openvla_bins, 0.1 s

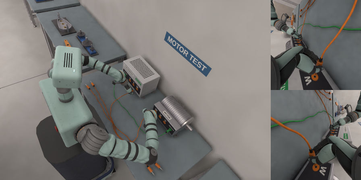R 103 189 1330, 41 36 84, -60 -59 54, 12, tips 13 21 105, 17 46 106, 4 45 105. L -38 16 1443, 26 25 93, -52 -78 35, 12, tips 13 -24 105, 17 -49 106, 4 -49 106. Base. Camera 1208, 12 -61 -78

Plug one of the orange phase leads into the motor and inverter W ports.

130 127 129 128 127 128 0 128 128 128 128 128 128 128 128 128 130 127 129 128 128 128 1 128 128 128 128 128 128 128 128 128 128 128 128
